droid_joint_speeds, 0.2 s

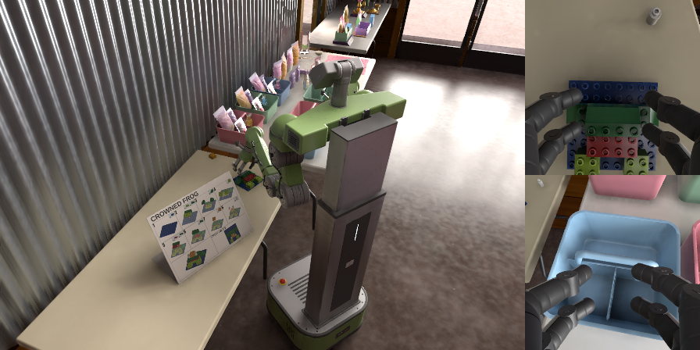R joints 38 -1 81 44 104 -147 87, 541 -353 225, 45 47 -76, 72 -69 0, 36, tips 18 -26 147, 18 26 147, -18 26 147, -18 -26 147. L joints -12 -33 86 60 131 119 -104, 512 148 71, 31 10 -95, 29 -96 0, 58, tips 18 37 146, 18 -37 147, -18 -39 147, -18 39 146. Torso joints 590. Base. Camera -924 959 1279, 67 -43 -60, -54 -84 1

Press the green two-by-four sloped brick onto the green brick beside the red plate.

[0.00, 0.00, 0.00, 0.00, 0.00, 0.00, 0.00, 0.71, 0.000, 0.000, 0.000, 0.000, 0.000, 0.000, 0.000, 0.000, 0.000, 0.000, 0.000, 0.000, 0.00, 0.00, 0.05, -0.01, -0.04, 0.06, -0.04, 0.71, 0.000, -0.040, 0.000, 0.000, 0.040, 0.000, 0.000, 0.039, 0.000, 0.000, -0.039, 0.000, 0.000, 0.000, 0.000, 0.00]
